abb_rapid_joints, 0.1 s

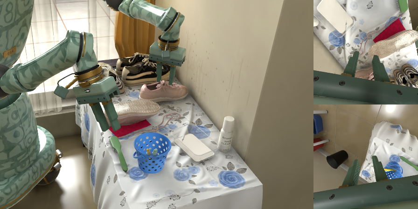R joints 44 -9 -6 101 122 125 59, 632 -183 285, 46 -8 -88, -87 17 -47, 30. L joints 67 25 -48 74 90 -120 -13, 619 221 211, 0 0 -100, -100 -7 0, 32. Torso joints 156. Camera 1032 -902 903, -30 78 -55, 91 40 7
T_ROB_R: MoveAbsJ [43.7,-9.0,-5.7,101.4,122.2,124.7,59.0], vmax, fine, tool0;
T_ROB_R: g_MoveTo 30.1;
T_ROB_L: MoveAbsJ [66.8,25.4,-47.8,74.2,89.7,-119.7,-13.0], vmax, fine, tool0;
T_ROB_L: g_MoveTo 31.8;
Set_torso [155.7];

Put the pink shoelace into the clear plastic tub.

T_ROB_R: MoveAbsJ [44.3,-8.5,-6.8,104.2,120.9,127.2,58.0], vmax, fine, tool0;
T_ROB_L: MoveAbsJ [68.0,27.3,-48.6,77.9,91.8,-120.5,-10.4], vmax, fine, tool0;
Set_torso [132.0];
